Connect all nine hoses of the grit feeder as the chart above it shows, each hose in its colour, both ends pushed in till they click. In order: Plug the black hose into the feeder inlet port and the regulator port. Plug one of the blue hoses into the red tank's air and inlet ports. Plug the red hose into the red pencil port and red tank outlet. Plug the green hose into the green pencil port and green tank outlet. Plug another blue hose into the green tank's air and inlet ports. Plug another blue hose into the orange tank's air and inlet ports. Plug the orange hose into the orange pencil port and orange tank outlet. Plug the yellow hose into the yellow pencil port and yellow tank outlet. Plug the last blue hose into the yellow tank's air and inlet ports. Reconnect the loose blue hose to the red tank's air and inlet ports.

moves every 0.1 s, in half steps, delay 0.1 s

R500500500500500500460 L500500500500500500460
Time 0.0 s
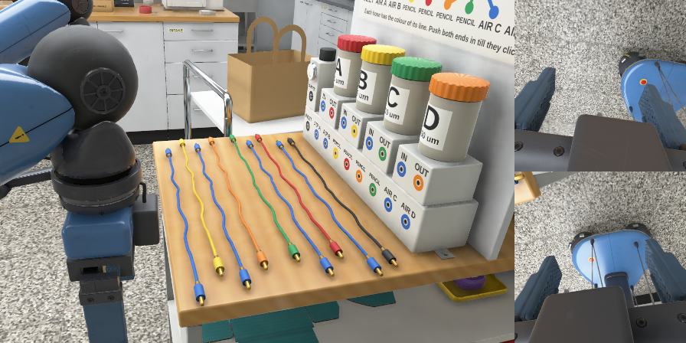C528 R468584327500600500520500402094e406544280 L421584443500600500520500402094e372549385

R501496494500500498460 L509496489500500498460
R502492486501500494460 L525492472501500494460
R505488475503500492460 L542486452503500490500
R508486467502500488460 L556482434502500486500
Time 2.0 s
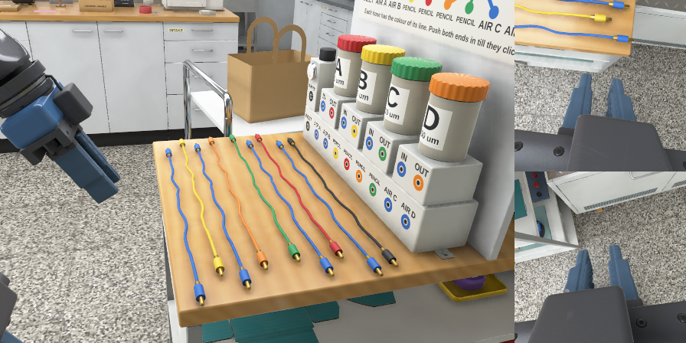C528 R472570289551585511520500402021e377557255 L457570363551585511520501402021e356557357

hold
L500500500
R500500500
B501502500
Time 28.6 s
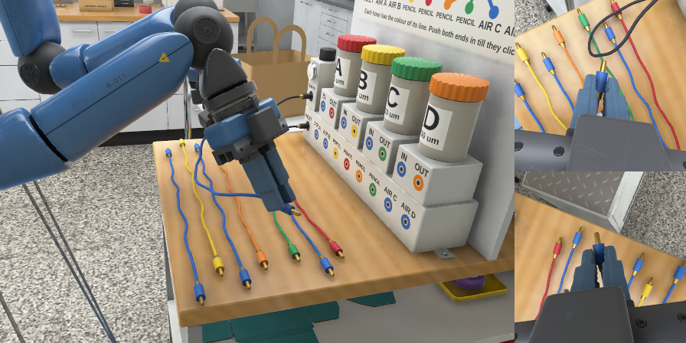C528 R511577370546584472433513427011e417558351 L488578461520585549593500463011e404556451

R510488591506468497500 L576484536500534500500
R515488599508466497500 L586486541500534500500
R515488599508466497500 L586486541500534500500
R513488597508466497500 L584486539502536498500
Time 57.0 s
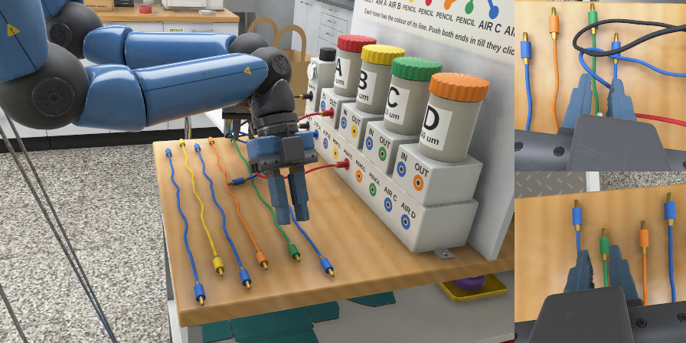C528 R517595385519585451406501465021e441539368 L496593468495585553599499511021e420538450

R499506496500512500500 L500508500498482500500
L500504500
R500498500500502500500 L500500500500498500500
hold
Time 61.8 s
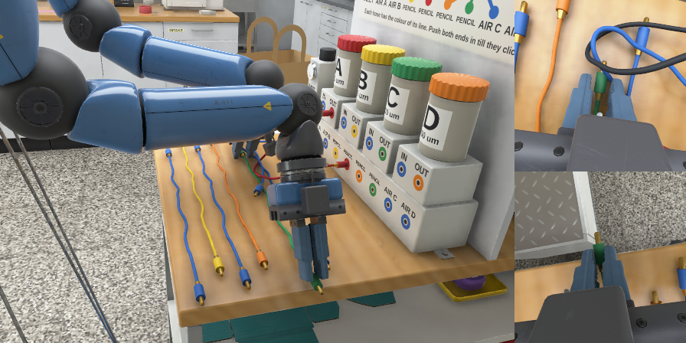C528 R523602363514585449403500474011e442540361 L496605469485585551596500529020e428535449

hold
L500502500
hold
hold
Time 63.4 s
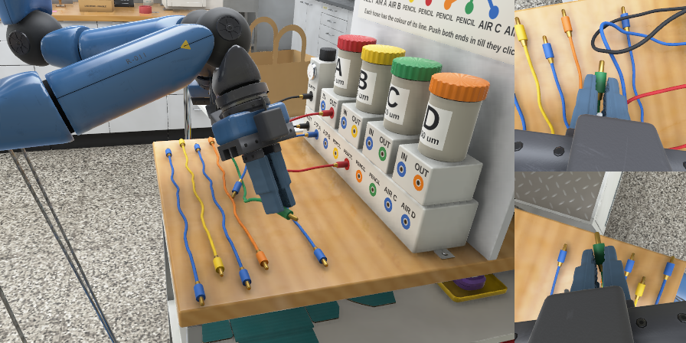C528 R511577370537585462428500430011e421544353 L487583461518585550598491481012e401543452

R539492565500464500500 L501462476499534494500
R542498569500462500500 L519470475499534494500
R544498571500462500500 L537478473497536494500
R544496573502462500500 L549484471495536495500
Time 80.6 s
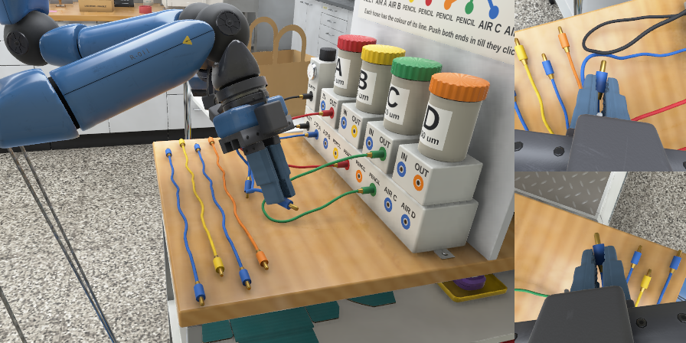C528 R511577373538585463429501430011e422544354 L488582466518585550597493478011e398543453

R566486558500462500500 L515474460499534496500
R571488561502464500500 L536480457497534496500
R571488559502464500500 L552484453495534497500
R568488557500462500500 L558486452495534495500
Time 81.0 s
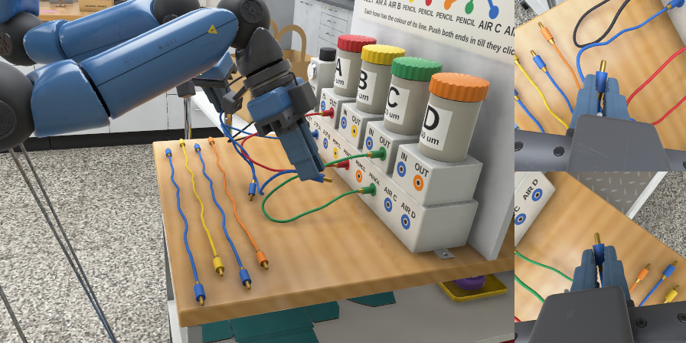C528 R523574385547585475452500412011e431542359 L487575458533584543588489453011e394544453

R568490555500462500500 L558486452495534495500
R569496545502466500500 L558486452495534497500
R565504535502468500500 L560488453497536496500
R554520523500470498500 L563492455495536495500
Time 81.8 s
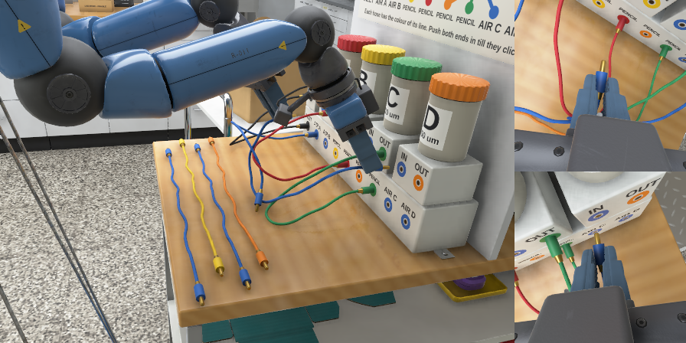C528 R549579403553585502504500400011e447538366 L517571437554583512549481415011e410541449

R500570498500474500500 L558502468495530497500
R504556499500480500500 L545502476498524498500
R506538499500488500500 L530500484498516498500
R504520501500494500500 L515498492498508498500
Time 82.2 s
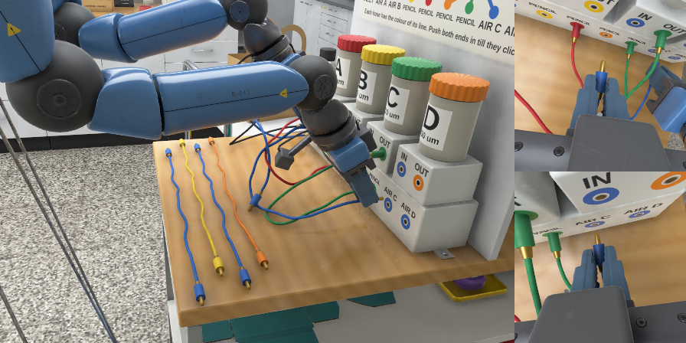C528 R550594403552585512523500403011e446538363 L529571430556583497528478407011e420538448

hold
hold
R498498498
hold
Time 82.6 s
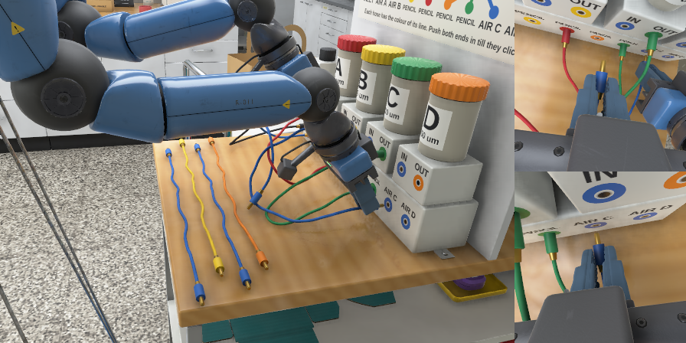C528 R551596403551585514526500403011e447538363 L531571429557582495525477406011e421538448

L500500500
hold
hold
R508498503
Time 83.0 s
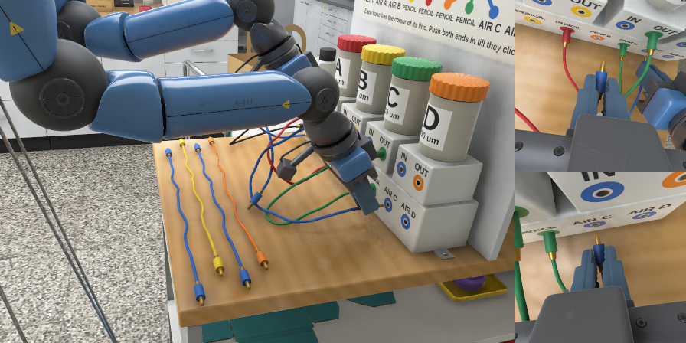C528 R551596403551585514526500403011e447538363 L531571429557582495525477406011e421538448

R519498504
R523498505
R525498507
R529496508
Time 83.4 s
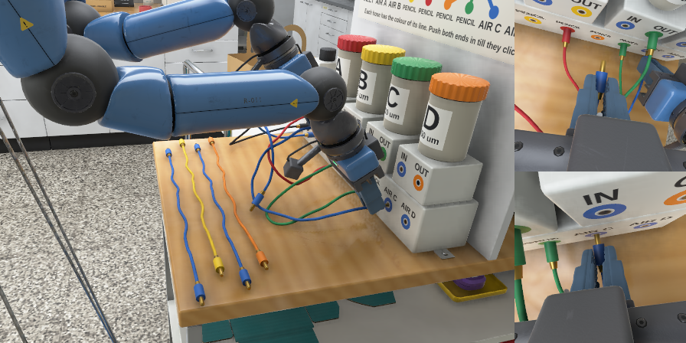C528 R553596403551585514526500403011e451536365 L531571429557582495525477406011e421538448

R533494508
R531492508
hold
R523496505
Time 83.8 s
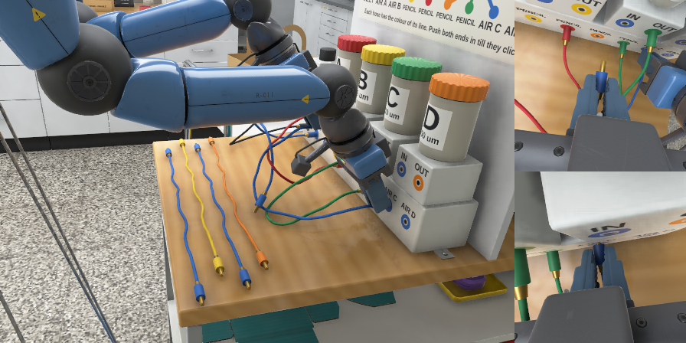C528 R556596404549586513526500403011e455534366 L530571429557582495525477406011e421538448

hold
hold
hold
hold
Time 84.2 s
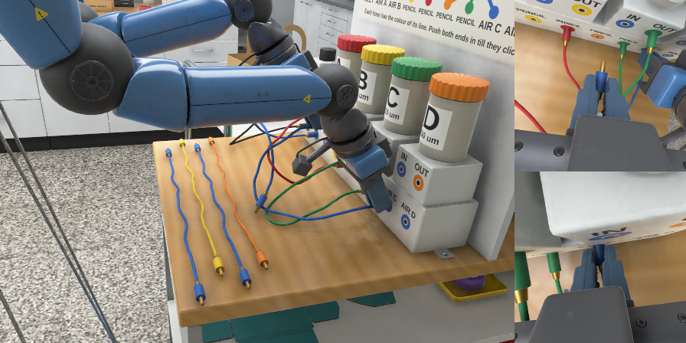C528 R556596404549586513526500403011e455534366 L530571429557582495525477406011e421538448

hold
R512496502
R506496501503500494510
R504494499501500496506
hold
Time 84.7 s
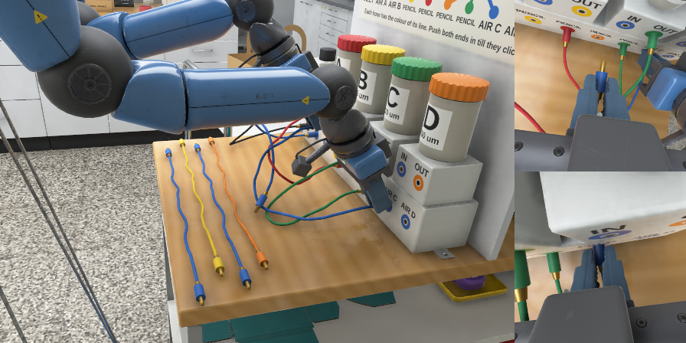C528 R556596404550586514526500403011e454535366 L531571429557582495525477406011e421538448

R504496501
R496498499
R483488496
R471474492500502498500
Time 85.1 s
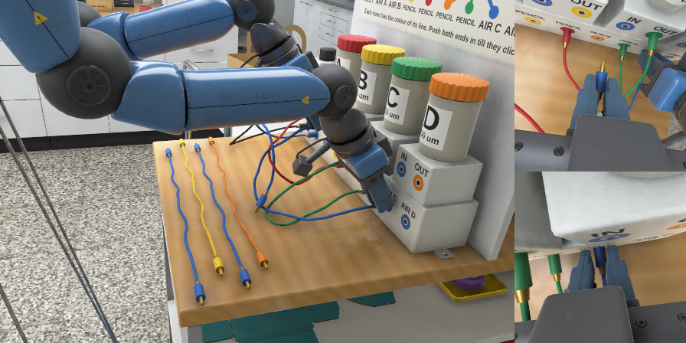C528 R556595404551585514526500403017e453535366 L531571429557582495525477406011e421538448

R458452490500508498500
R446438485500512500500
R440434478500514500500
R437440470500516500500 L502500498
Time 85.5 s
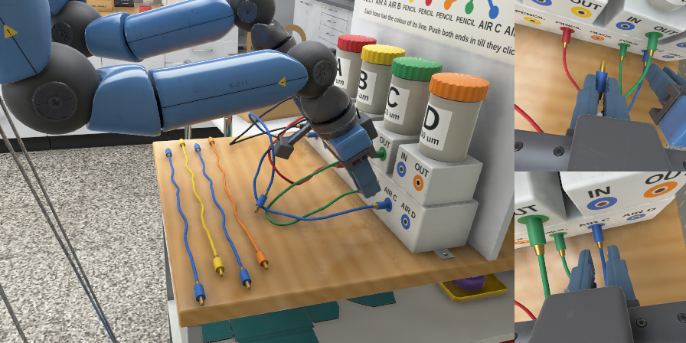C528 R547586402552585511521500402017e444539362 L531571429556582495525477406011e421538448

R440456458500520500500 L512510484
R445472449500520502500 L526520470
R457484453500516502500 L541526474
R471492466500512500500 L550526485
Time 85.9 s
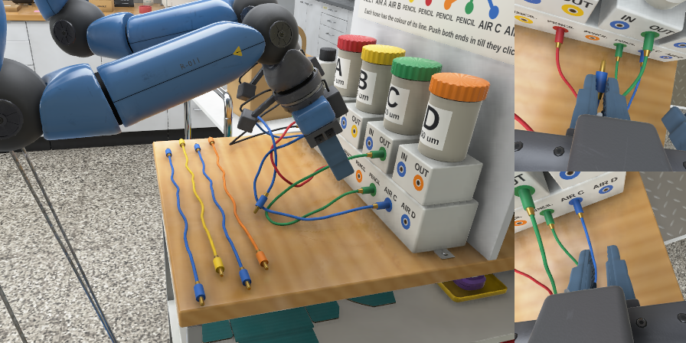C528 R534575393553585504508500400017e432542357 L534574426557582495525477406011e424537447

R485498482500508500500 L546516498
L533506506
L517502506
L505498503
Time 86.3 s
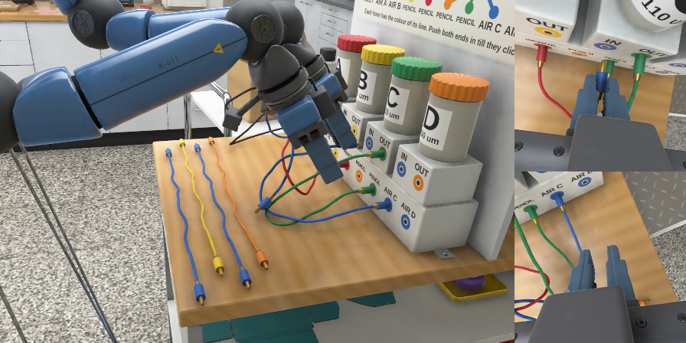C528 R530575388553585502502501400017e428543355 L543578424556582495525477406011e433532445

hold
hold
L500500500
hold
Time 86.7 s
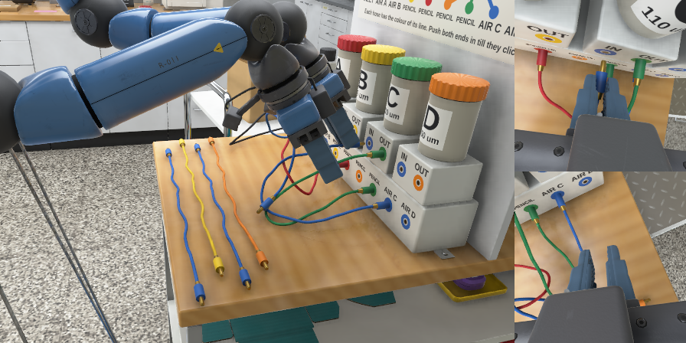C528 R530574388553585501502501400017e428543355 L544578425557582495525477406011e433532445

L502500502
L508500503500500502500
L517498504
L523496505
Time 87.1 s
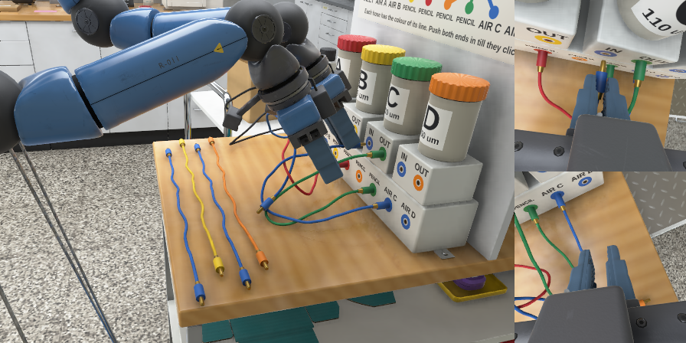C528 R530575388553585501502501400017e428543355 L545578425556582495525477406011e434531445

L525498507
L529496508
L531496508
L529496508
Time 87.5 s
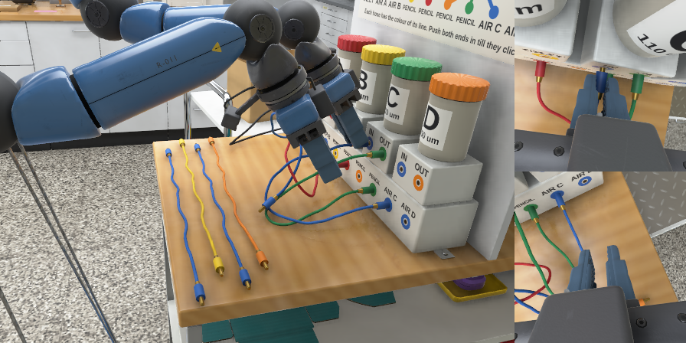C528 R529574388553585501502501400017e428543355 L549578426554584494525478406011e439528445

hold
L521496505
hold
L519496505
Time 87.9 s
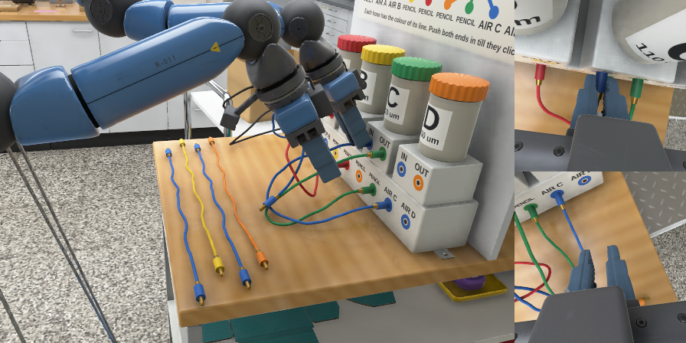C528 R529574388553585501502501400017e428543355 L550577426554584494525478406011e440527445

L510496503
L502496502499498494510
L502496500499500496506
hold
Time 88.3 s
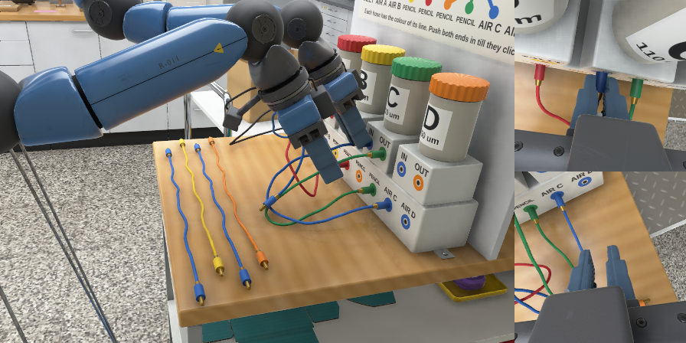C528 R530575388553585501502501400017e428543355 L550577426555584494525477406011e439528445

R498498500
R498500498500502500504 L494496499
R495502497500506500500 L479488495500496498500
R489506493500512500500 L463480495502492498500
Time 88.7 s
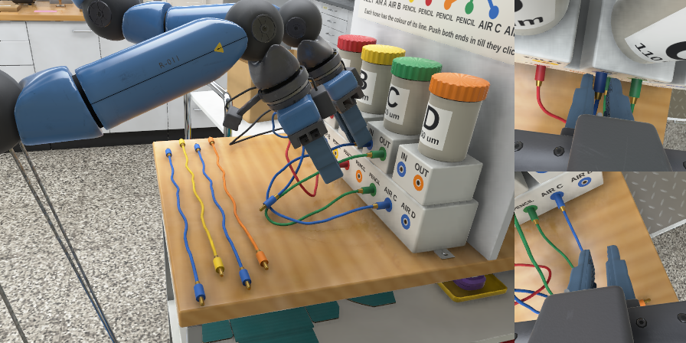C528 R530575388553585501500501400017e428543356 L549576426556583494525477406017e439529445

R482508488500518500500 L445478499504482499500
R478510485500524500500 L437478509504472501504
R476512485500528500500 L435488525505466503500
R476514485500530500500 L439498541505464503500
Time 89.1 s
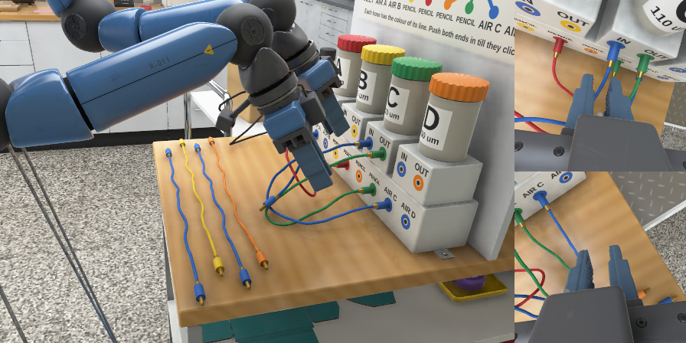C528 R527577386553585494488501401021e426543355 L539572426556583503537479410017e429534444

R476516483500530500500 L444504548505464503500
R476514483498530500500 L445506552505464505500
R476514483498530500500 L443506552505462505500
R474514485500530500500 L443506552505462505500
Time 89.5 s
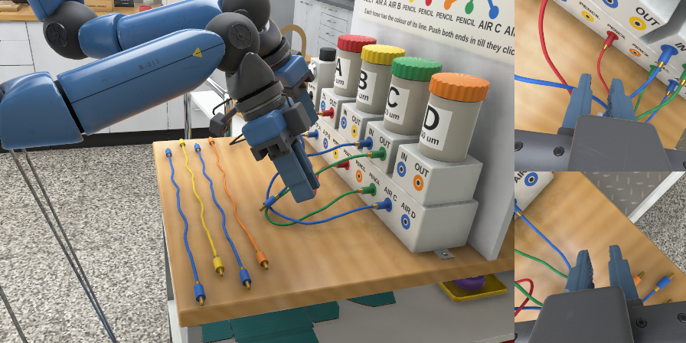C528 R521580382550585482465500406021e423544354 L526572436551584520560483422021e421538446

R474514483500530500500 L443506552505464505500
R474514483500528500500 L441506553505464503500
R474514483500528502500 L441506553505464503500
R474514485500530502500 L442508550503464506500
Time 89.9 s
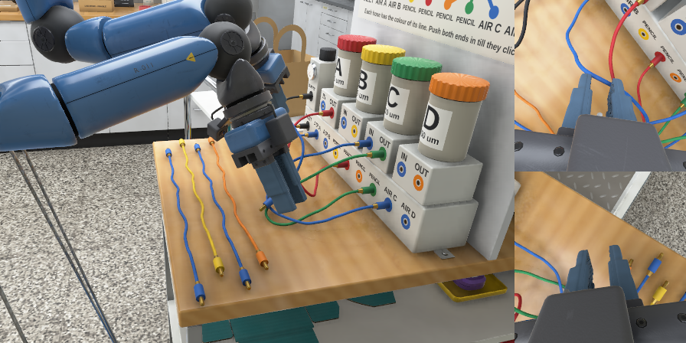C528 R515583378544585470443500418021e422544354 L511574449539584537582487444021e414540448

R474514485500530500500 L442512546503464506500
R474516485500530500500 L439518543503464506500
R472514484500530500500 L438526537503464506500
R472514484500530500500 L438532533503464506500
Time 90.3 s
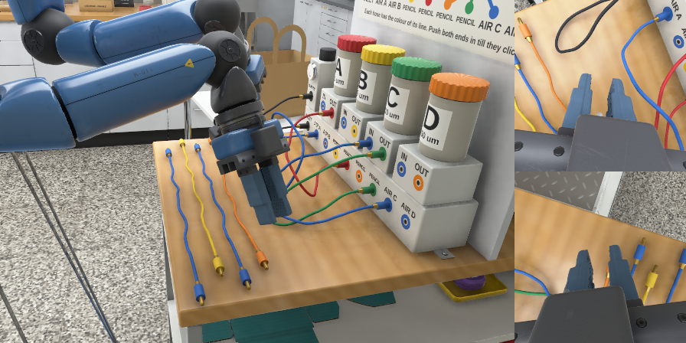C528 R509587375535585461425500434021e422544354 L498577459524585547595491469021e408542450

R472514486500530500500 L438532531503464506500
R474514485500530500500 L437534529501464506500
R476518487500528502500 L439536528501464506500
R478522489500528502500 L439536528501464506500
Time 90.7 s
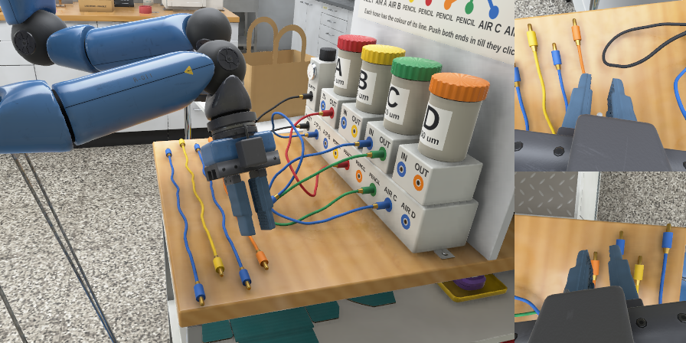C528 R503590371526585453412501453021e422544354 L484585466506585552600495496021e403543451

R483522490500528500500 L445538526501466506500
R486522490500524500500 L452540521501470506500
R491516493500518500500 L468534514499476504500
R495510497500512500500 L481526507498484502500
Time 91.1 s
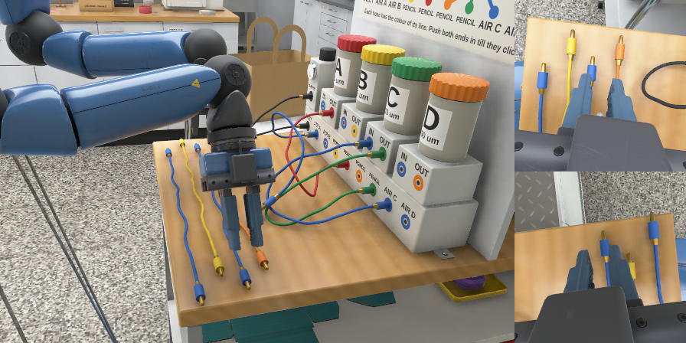C528 R499595369516585449404500471021e423544355 L473593471489585552598500520021e400543453

R498504498 L492514503500492500500
hold
hold
R500502498 L500502500
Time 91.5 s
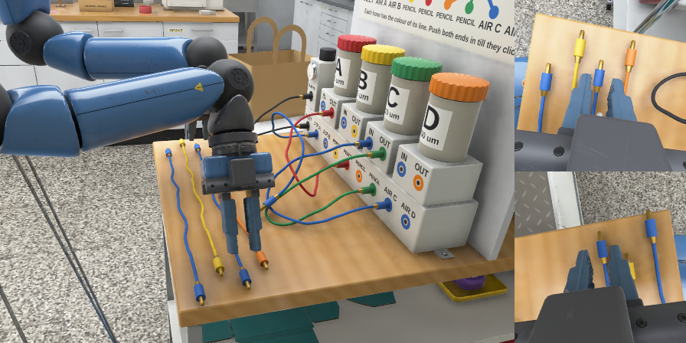C528 R499596369514585449403500474021e424544355 L471596472486585551597500526021e400543453

R501520494 L499518506
R501536490 L497536510
R501536492 L497536508
R501528496 L498528502
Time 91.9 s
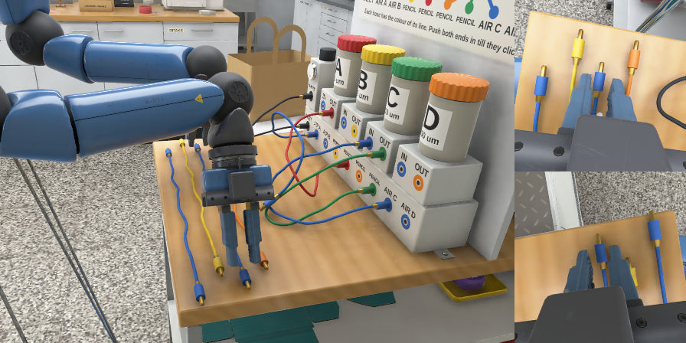C528 R499601367514585449403500474021e424544355 L471601473486585551597500526021e400543453

R500518500 L500518500
R500510500 L500508500
R500504500 L500502500
hold
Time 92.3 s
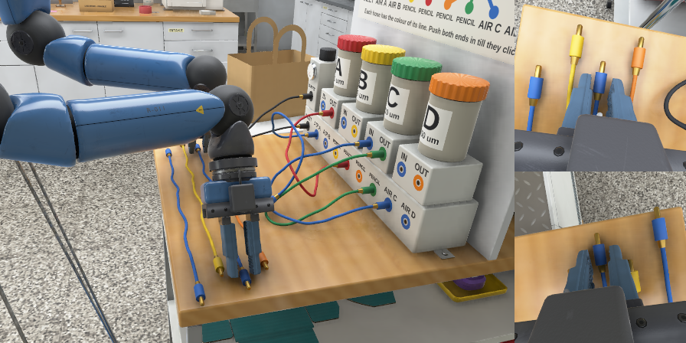C528 R499605367514585449403500474021e424544355 L471605473486585551597500526021e400543453

hold
R500502500500500500479 L500500500500500500479
hold
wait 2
L502500500
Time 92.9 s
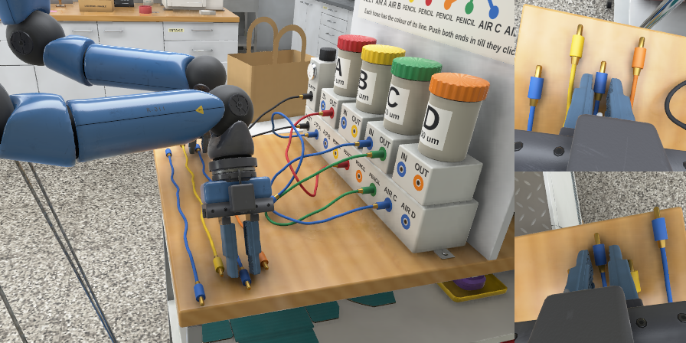C528 R499605367514585449403500474021e424544355 L471605473486585551597500526019e400543453

hold
hold
hold
R498484502500492500500 L499484496500506498500
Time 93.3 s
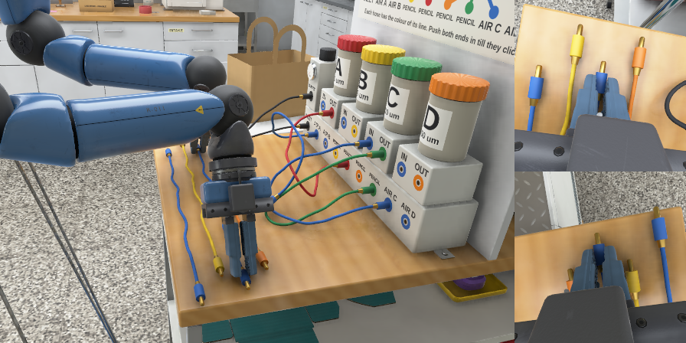C528 R499605367514585449403500474011e424544355 L471605473486585551597500526011e400543453

R495466507500484500500 L499466492500514498500
R496444513500476500500 L500446488501522496500
R496430515500470500500 L504434485501526494500
R502422518500468500500 L510426485501530492500
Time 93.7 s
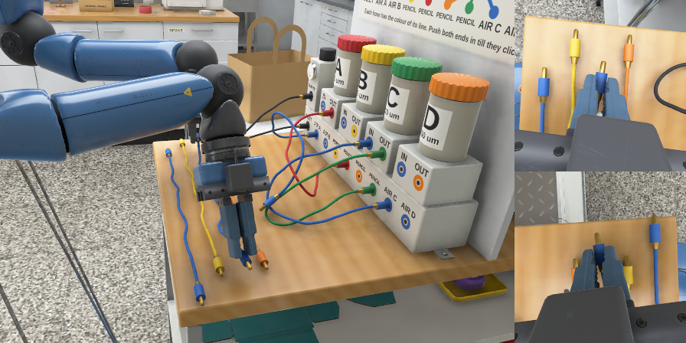C528 R499596369521585452408500460011e421544353 L471596471496585553599497513011e396544454

R511424521500466500500 L518426483501532492500
R523434523500466500500 L526434480499532494500
R535446523498466500500 L535444473499532494500
R550460524498466500500 L542458464499532492500
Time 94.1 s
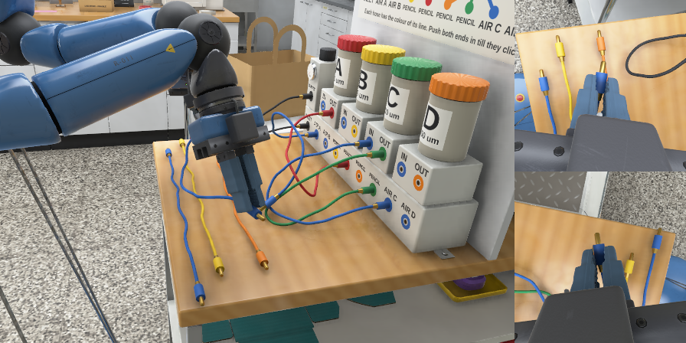C528 R502580374533585459422500438011e418544352 L475580467513585551599491489011e391544454

R562472524500466500500 L544470456499532492500
R572482523500466500500 L549480447497530492500
R576486522500464500500 L553488442495532493500
R578488524502464500500 L552490440495532493500
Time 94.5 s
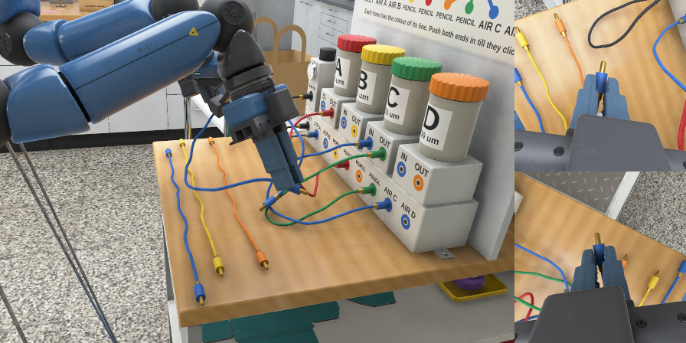C528 R516574379542585468441499419011e425544355 L486574456530584545593485466011e394544453

R578488524502466498500 L552490440495532493500
R578488524500466498500 L552490440495532493500
R576490524500464500500 L553490442497532492500
R572494523500466500500 L553490442495532495500
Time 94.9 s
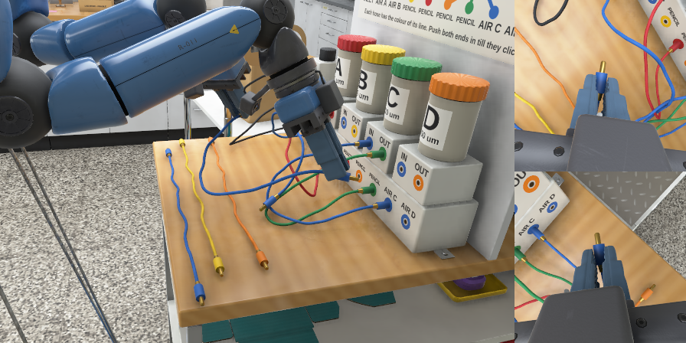C528 R534572384549585481465500406011e434542360 L498572443544584533581480445011e399543451

R567498521502468500500 L555490442495532495500
R565506517502470500500 L557494446495532493500
R556514515500472498500 L557498448493532493500
R536532509500472498500 L562498449493532495500
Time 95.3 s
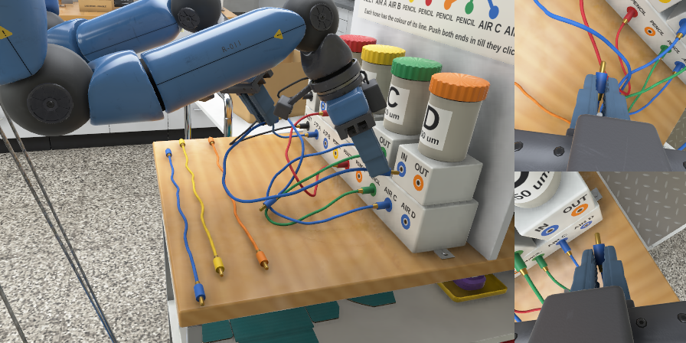C528 R549573389552585494488500401011e445539362 L510571430554582518564474427011e405542448

R517548504500474500500 L562500451493532495500
R504558499500474500500 L562500453491532495500
R500562500502474500500 L562502453492532497500
R498562498502474500500 L559502456494532497500
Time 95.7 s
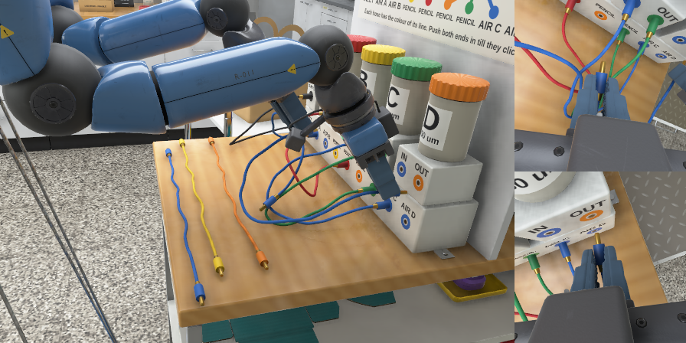C528 R553583390553585505509500400011e446538361 L524571420559581500543468416011e414540446

R500558498500476500500 L553502458494528497500
R504546501500482500500 L540500470494520497500
R508532503500488500500 L528500482496514499500
R504516501 L513500490498508498500
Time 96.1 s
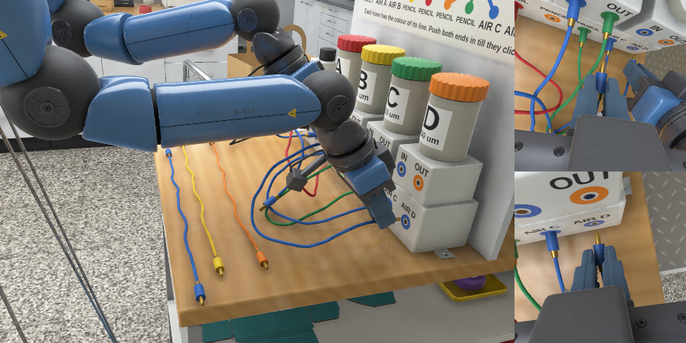C528 R554595390551585513525500403011e446539359 L535571411559579485526464411011e424536444

hold
L498498500
hold
hold
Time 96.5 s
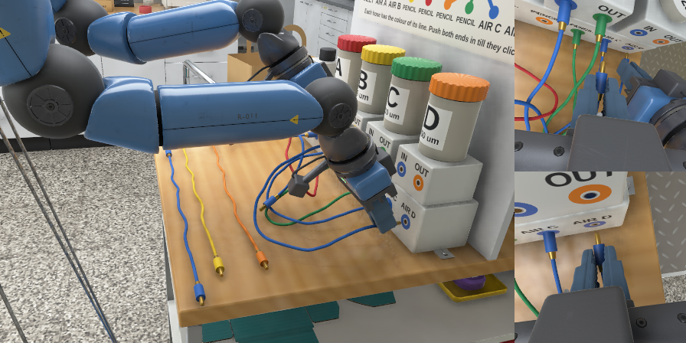C528 R554596390551585514526500403011e447538359 L536571411559579483524463410011e425536444

hold
R510500503
R519500505
R523498507
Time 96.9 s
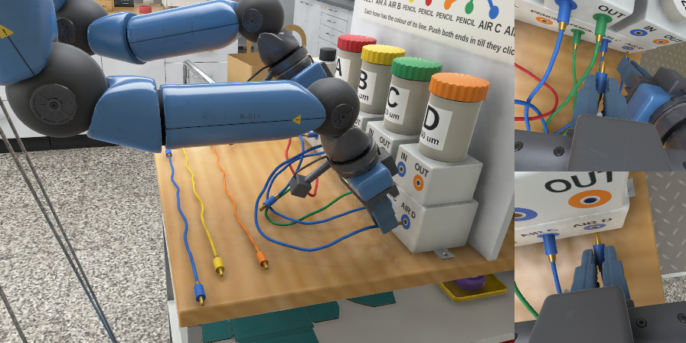C528 R555597390551585514526500403011e448538360 L536571411559579483524463410011e425536444

R525498509
R529496508500500500500
R533494508
R533492508
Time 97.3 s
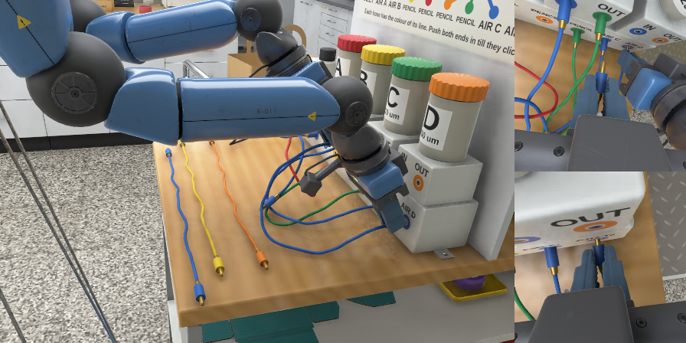C528 R558597391549586513526500403011e454536361 L536571411560579483524463410011e425536444

hold
hold
hold
hold
